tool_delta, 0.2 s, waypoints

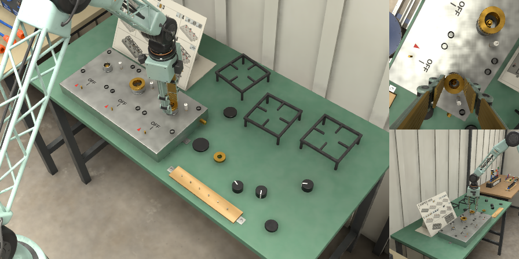R -173 1333 1214, 0 100 0, 33 0 94, 49. Camera 1435, -5 78 63, 100 6 0

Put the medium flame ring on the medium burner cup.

R500500501500500500512
